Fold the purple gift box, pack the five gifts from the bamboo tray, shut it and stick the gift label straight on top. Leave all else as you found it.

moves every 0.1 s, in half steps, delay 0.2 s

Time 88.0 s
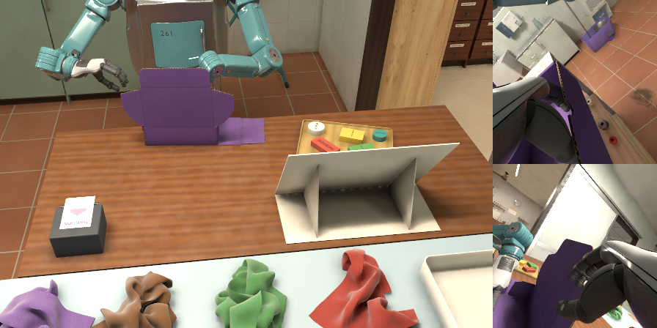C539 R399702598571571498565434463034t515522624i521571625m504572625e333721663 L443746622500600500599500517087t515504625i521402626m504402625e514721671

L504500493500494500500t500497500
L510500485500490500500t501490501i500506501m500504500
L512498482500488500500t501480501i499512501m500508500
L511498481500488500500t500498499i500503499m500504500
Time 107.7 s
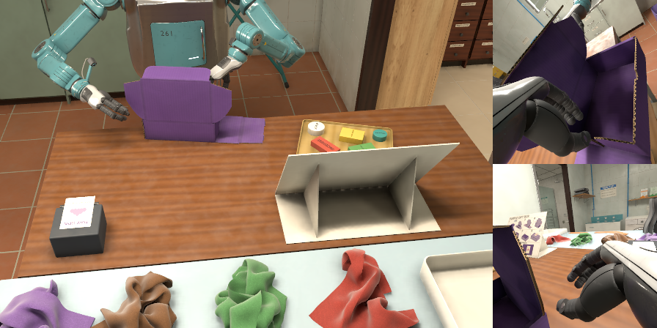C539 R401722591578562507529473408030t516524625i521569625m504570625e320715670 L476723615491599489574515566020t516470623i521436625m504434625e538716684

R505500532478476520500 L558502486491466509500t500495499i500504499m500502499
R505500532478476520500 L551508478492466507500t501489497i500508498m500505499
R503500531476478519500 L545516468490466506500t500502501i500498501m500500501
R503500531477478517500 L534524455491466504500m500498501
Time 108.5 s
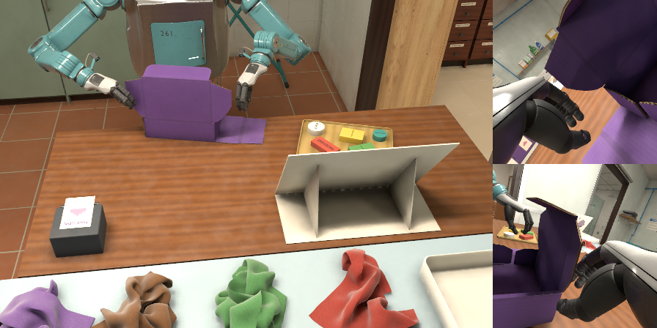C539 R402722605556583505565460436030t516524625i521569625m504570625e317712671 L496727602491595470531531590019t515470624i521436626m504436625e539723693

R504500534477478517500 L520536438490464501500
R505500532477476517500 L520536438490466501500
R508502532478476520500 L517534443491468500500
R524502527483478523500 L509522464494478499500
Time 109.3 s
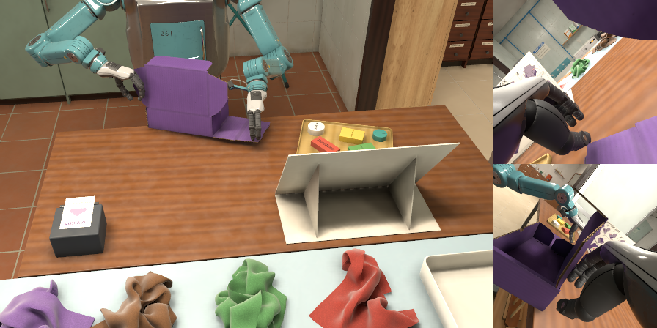C539 R408724616528596493592471472030t516524625i521569625m504570625e323710663 L503738583503591459495541591020t515470624i521436626m504436625e526731688

R610512483508492532500
R587540484504494525500
R559572484503496515500
R531596485501498507500
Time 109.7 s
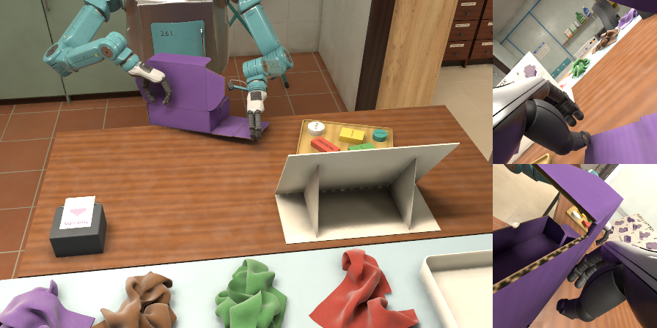C539 R430726613505600499598495479030t516524625i521569625m504570625e347707646 L503738583503591459495541591020t515470624i521436626m504436625e526731688

R513602489
R504582493
R502554496
R501526498
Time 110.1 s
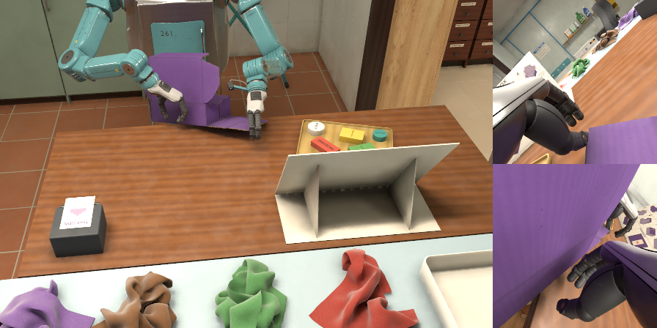C539 R436745610499600500598501480030t516524625i521569625m504570625e352714648 L503738583503591459495541591020t515470624i521436626m504436625e526731688

hold
Rt499501500
hold
hold
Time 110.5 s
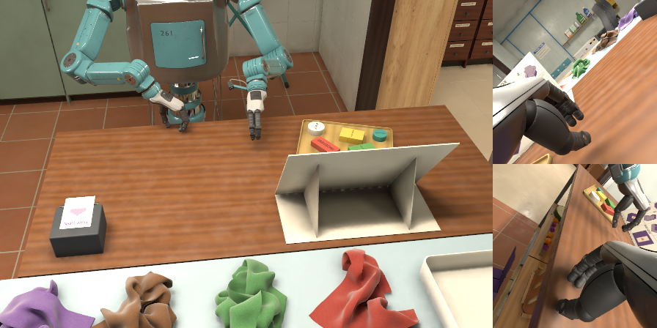C539 R436749610500600500598500480031t516524625i521569625m504570625e352715648 L503738583503591459495541591020t515470624i521436626m504436625e526731688

hold
hold
R495466502501504498500t498499500i500503500m500502500 L493476521505500503500t500502500i500498500m500498500
R490430506501510498500t498497500i500506500m500504500 L484458546510498503500t500508500i500493500m500493500
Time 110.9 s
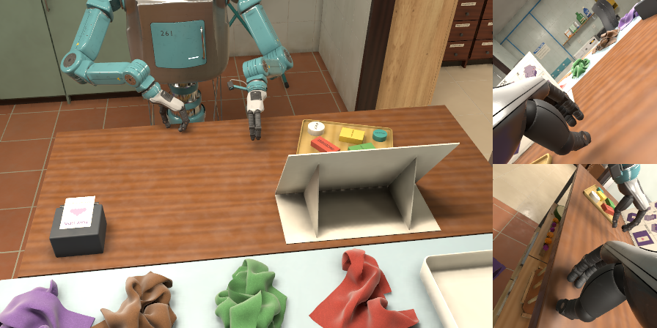C539 R436749610500600500598500480031t516524625i521569625m504570625e353715648 L503738583503591459495541591020t515470624i521436626m504436625e526731688

R480428512500520500500t500496500i500504500 L476464573515496501500t500508500i500493500m500492500e516496509
R468462517500530500500e462486507 L471490591520496502500
R463486518500536500500t501499500 L468504599522496501500m500498500
R462494520500536500500 L467504601522496501500i500499500
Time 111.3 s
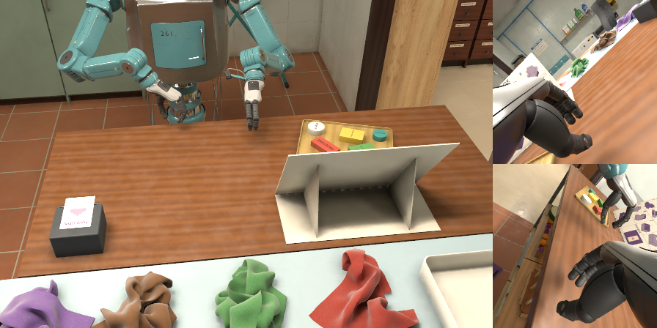C539 R433738612500600500595500470037t514521625i521574625m504573625e348711648 L499732594502594466493534594033t515477624i521429626m504429625e528730690

R463496521500536500500 L467504601522496501500
R464498519500536500500 L467506598524496502500
R464498519500536500500 L467506598524496502500
R463498518502536501500 L466506600521496503500
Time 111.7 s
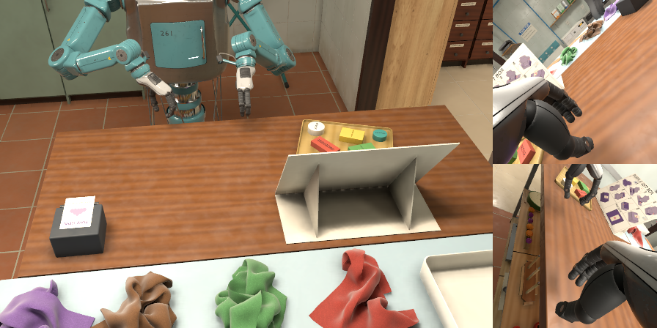C539 R425737616500600500584500446038t515520625i521574625m504573625e340712652 L493733615502598480490520598036t515478624i521428626m504428625e528733694

R462498520502536501500 L467504601521496503500e494508503
R463498521500536500500 L468504592521496503500e541464484
R463498521500536500500 L482504558516496500500e553452479
R464496519500536500500 L497504526e529470489
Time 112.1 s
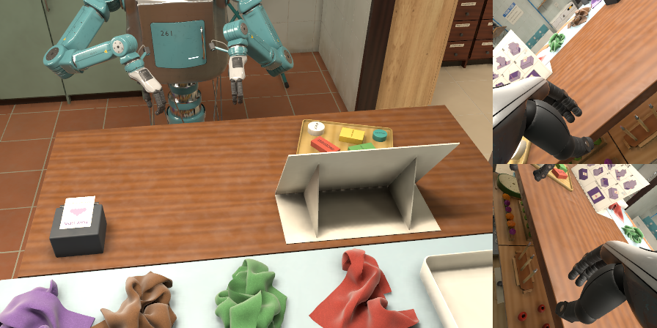C539 R417736620500600500567500426038t515520625i521574625m504573625e334714656 L486734636500600495487505599036t515478624i521428626m504428625e530733695

R464498519502536501500
R463498518502536501500
R464498519500536500500
R463498521500536500500
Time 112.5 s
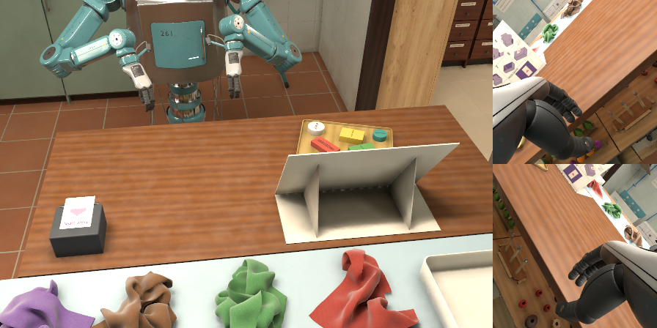C539 R410736624500600500545500411038t515520625i521574625m504573625e331715659 L484735642501600500486500599036t515478624i521428626m504428625e533729693

R463498521501536503500
R465498517501534503500
R478498511500522500500
R491500504500508500500
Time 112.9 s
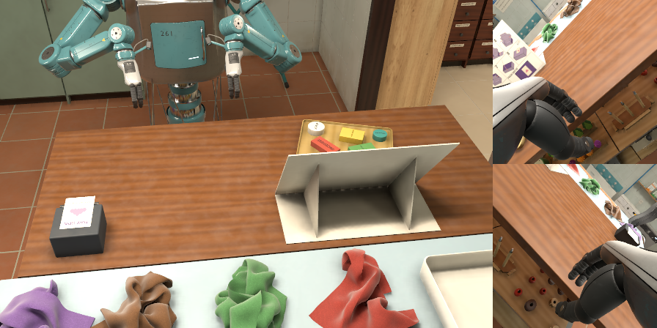C539 R402735628500600500520500402038t515520625i521574625m504573625e330716661 L484735642501600500486500599036t515478624i521428626m504428625e533729693

hold
hold
hold
hold
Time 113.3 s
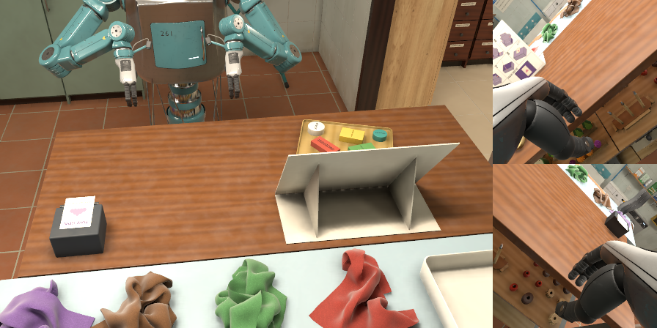C539 R400735629500600500514500401038t515520625i521574625m504573625e330716661 L484735642501600500486500599036t515478624i521428626m504428625e533729693

hold
R501498503
hold
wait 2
B497503498
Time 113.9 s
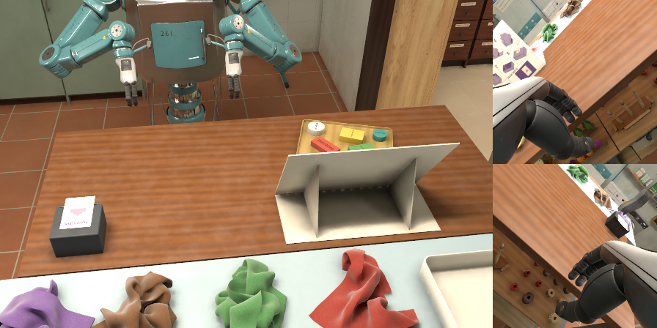C539 R400735630500600500514500401038t515520625i521574625m504573625e330716661 L484735642501600500486500599036t515478624i521428626m504428625e533729693

B490512490
B480525481
B473536473
B469540470
B471537472
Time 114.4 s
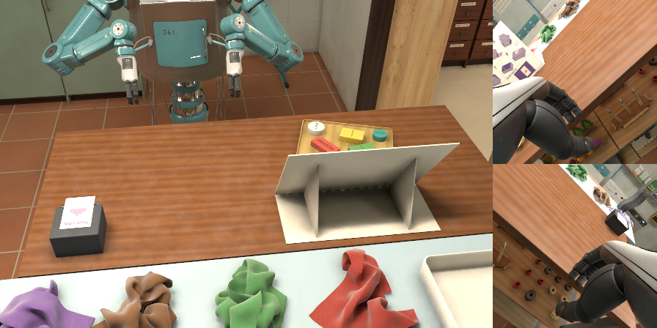C539 R402735637500600500510500401038t515520625i521574625m504573625e335716675 L487735646501600500490500599036t515478624i521428626m504428625e539729697

B477529478
B487517487
R497502496 L497500496 B496508493
B499512490
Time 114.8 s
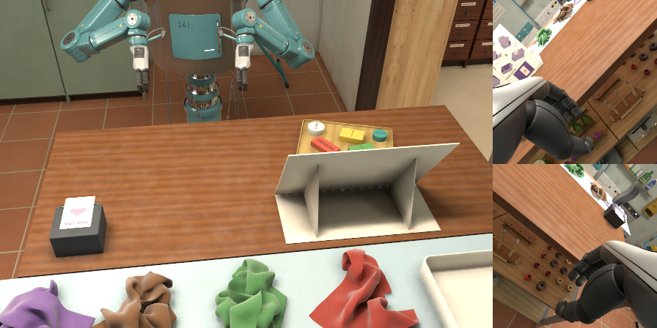C539 R408734652500600500503500400038t515520625i521574625m504573625e341716691 L493734655501600500497500600036t515478624i521428626m504428625e547729700

B497527480
B494542469
B493552461
B492555458
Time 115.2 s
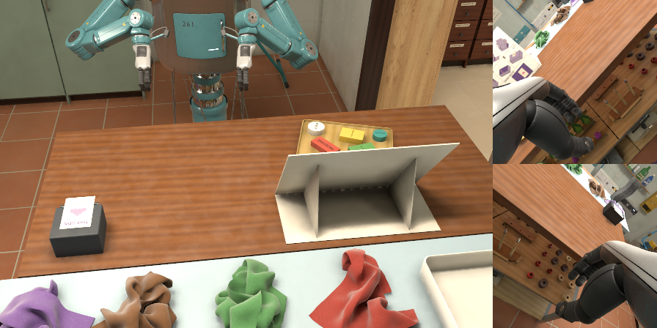C539 R411735656500600500498500400038t515520625i521574625m504573625e349716701 L496734655501600500502500600036t515478624i521428626m504428625e555729696

B493553459
B494546465
B495534473
B497519485
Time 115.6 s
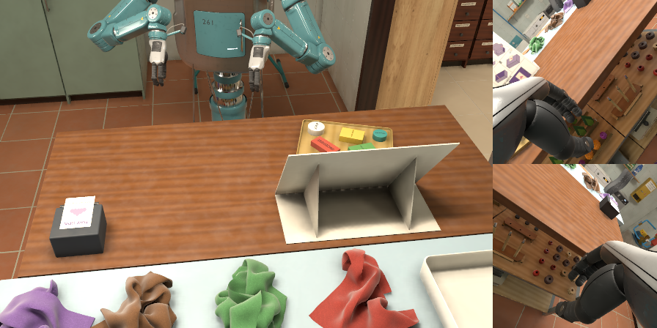C539 R423735665500600500486500401038t515520625i521574625m504573625e366716716 L507734653501600500514500599036t515478624i521428626m504428625e569729687

hold
hold
hold
hold
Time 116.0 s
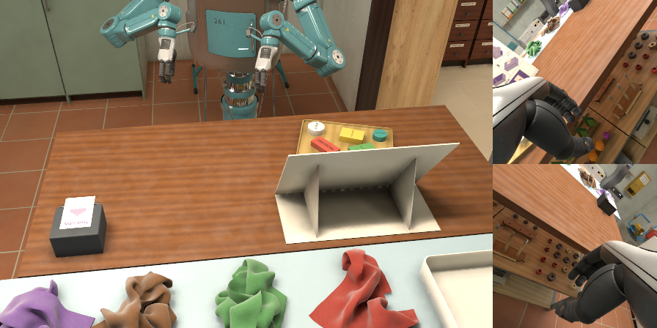C539 R426735667500600500482500402038t515520625i521574625m504573625e369716719 L510734651500600500518500598036t515478624i521428626m504428625e572729685

hold
hold
R502546501 L497546501
R504592502 L495592502
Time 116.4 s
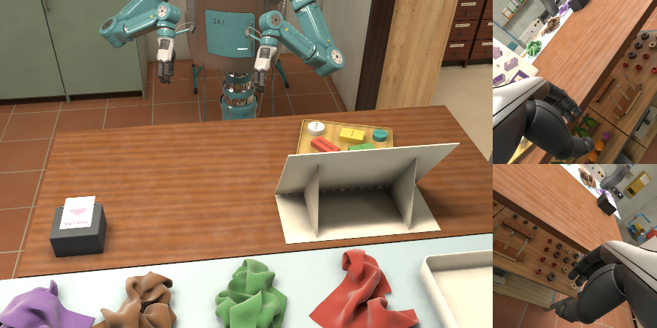C539 R426735667500600500482500402038t515520625i521574625m504573625e369716719 L509734651501600500518500598036t515478624i521428626m504428625e572729685

R504614505 L493614505
R504614502 L493614505
R504614502e504526543 L493616505
R505614503e508524536 L494616503
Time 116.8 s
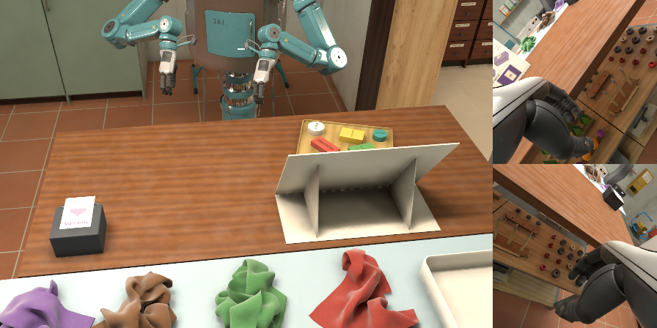C539 R427753667500600500482500402038t515520625i521574625m504574625e370723729 L508752652501600500518500598036t515478624i521428626m504428625e577734696

R505612503498502499500 L492614502
R506612501498506499500t500501500 L492614502e498516533
R507614499500510500500i500499500m500499500 L491614500e490518526
R508614498500514500500 L489614499499498502500e480520523
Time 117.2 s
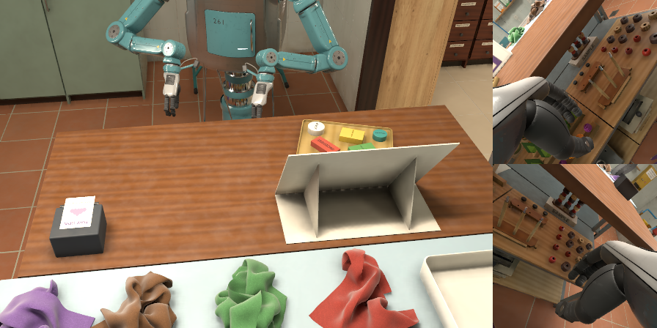C539 R428776667500600500481500402038t515520625i521574625m504574625e373729735 L507776652501600500518500598036t515478624i521428626m504428625e578738705

R511612497500520500500i500499500 L488614498e472522521
R512610495498524499500 L487614495499498502500e464522516
R513612493498526499500 L488614493500496500500e457524513
R513612493500526500500 L488614493e450524509
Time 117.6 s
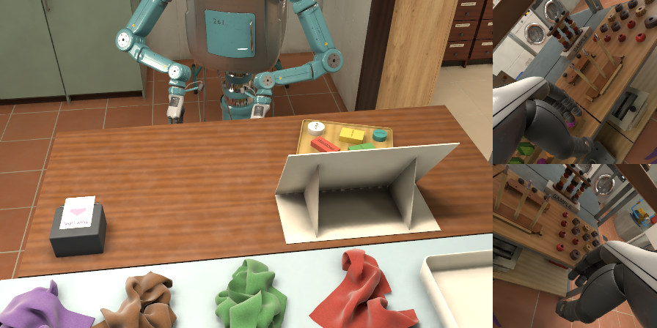C539 R429800667500600501470501405036t515521625i521573625m504573625e383738737 L504800652501600500517500599036t515478624i521428626m504428625e573742709

R515612494500528500500 L485614494499498502500e444522506
R512604495497526501500 L487604495499498502500e442520502
R508566498497516501500 L490566497
hold
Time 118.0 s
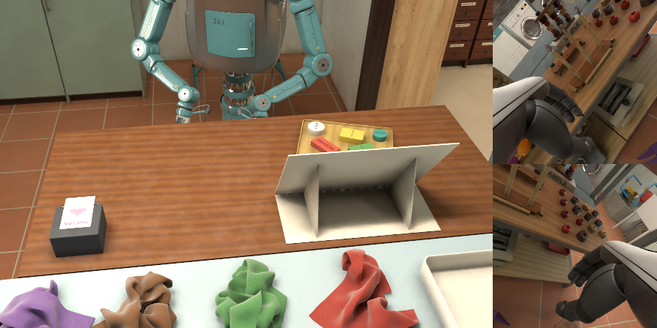C539 R432824666500600501452501412036t515521625i521573625m504573625e399746735 L502823651501600500515500599036t515478624i521428626m504428625e562747710

L500502500
hold
hold
R500504500 L500502500
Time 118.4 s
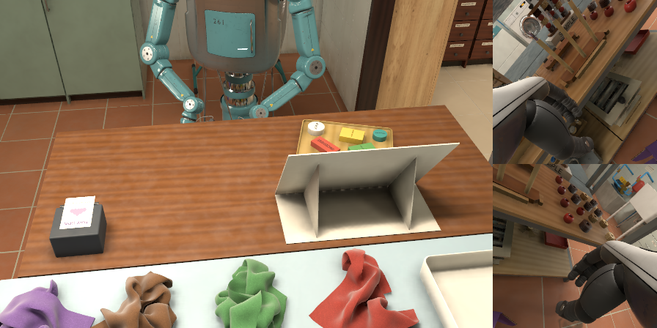C539 R433829666500600500448500415036t515521625i521573625m504573625e402746735 L501829650500600500514500599036t515478624i521428626m504428625e560747710

R500510500e509514509 L500510500e494514511
R500520500e513530518 L500522500e489528519
R500532500e514542519 L499532502502498501500e491540520
R500540500e515550518 L499540502e490548518
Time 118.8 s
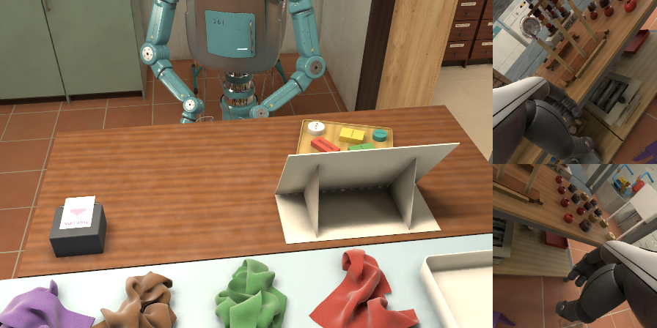C539 R433831666500600500448500415036t515521625i521573625m504573625e403749736 L501831650500600500515500599036t515478624i521428626m504428625e558750712

R502548501500500500500e516554516 L500548500500500500500e489552517
R499556502e519554515 L500556500e484552516
R499550502e515550510 L500550500e488550514
R500544500500500500500e510548508 L499544502e494546511
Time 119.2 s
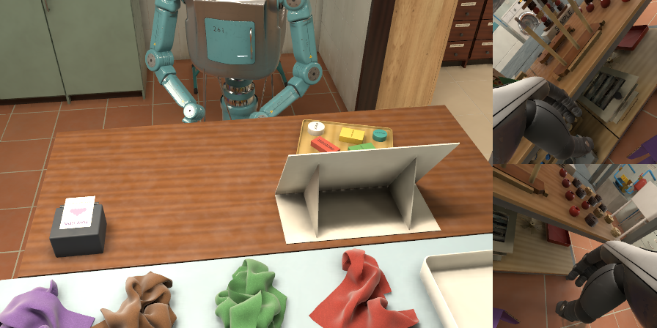C539 R433840666500600500448500415036t515521625i521573625m504573625e407760740 L501840651500600501514499599036t515478624i521428626m504428625e556760716

R500542500e508548507 L500540500500500500500e495546509
R500544500e510548508 L500544500e493546508
R500540500500500500500e507546508 L500542500e496546507
R502542501e508546507 L500542500e496546507
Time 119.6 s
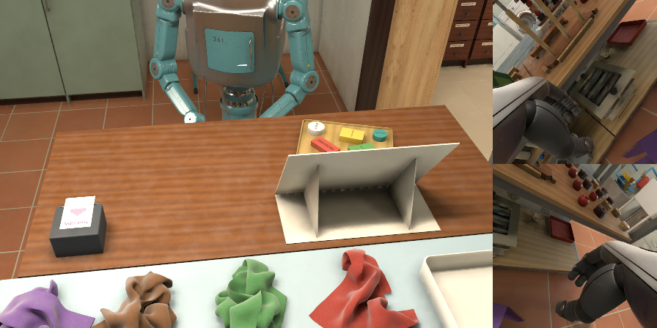C539 R433849666500600501448501415036t515521625i521573625m504573625e408767741 L501848651500600501514499599036t515478624i521428626m504428625e555767717

R499542502e506546506 L500542500e495546509
R500542500e508546507 L500544500e493546508
R500544500e511546506 L500544500e493544508
R500544500e509544505 L501542503e493544508
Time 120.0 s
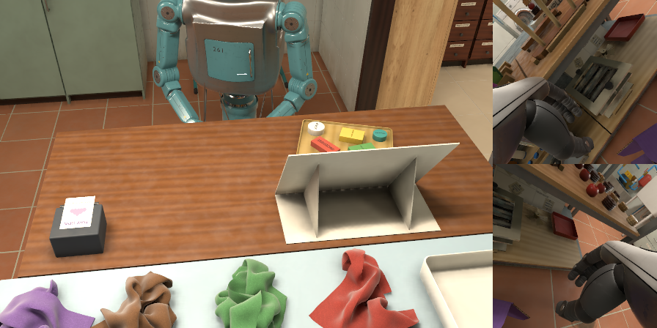C539 R433858666500600501448501415036t515521625i521573625m504573625e409777743 L501858651500600501514499599036t515478624i521428626m504428625e554777719

R500540500e506544506 L499540502e496542507
R500540500500500500500e508544507 L500540500e494542506
R500542500e511544506 L501542498e492542507
R500542500e511542506 L500542500e492542507
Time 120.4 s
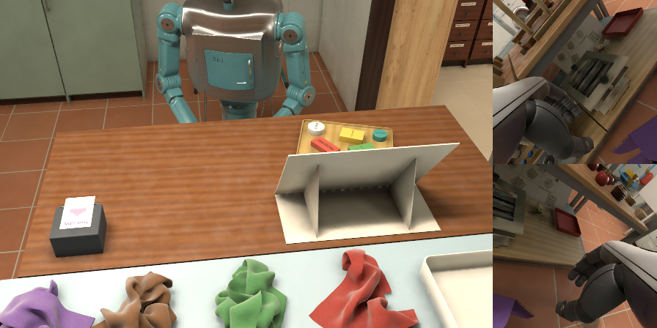C539 R433868666500600501448501414036t515521625i521573625m504573625e411789744 L501867651500600501514499599036t515478624i521428626m504428625e552788720

R500540500e511542506 L500540500e492542507
R500540500e511542506 L500542500e491542509
R498542499e515542506 L500544500e488542509
R500544500e517542507 L498542499e486540508
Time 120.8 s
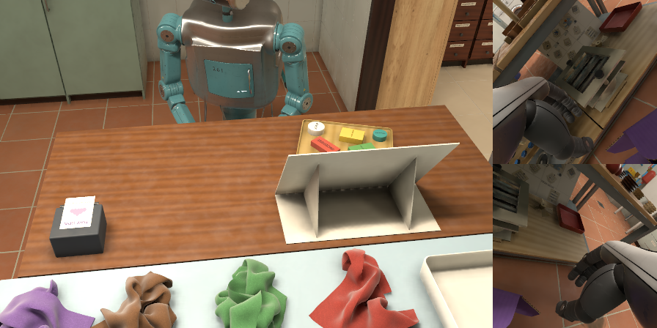C539 R433876666500600501448501415036t515521625i521573625m504573625e414798745 L501876651500600501514499599036t515478624i521428626m504428625e551797722

R500540500e517540507 L499538497e488540509
R499536497e518538508 L499536497e487538511
R499530497e519536511 L501530498e488536514
R499520497497500501500e521526512 L501520498498500499500e487526516
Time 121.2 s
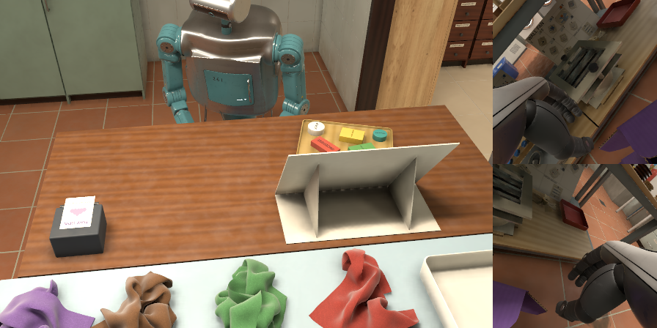C539 R433885666500600501448501415036t515521625i521573625m504573625e417806747 L501885651500600501514499599036t515478624i521428626m504428625e548806724

Re522512510 L499508497e486514513
Le489502508
R500502500
hold
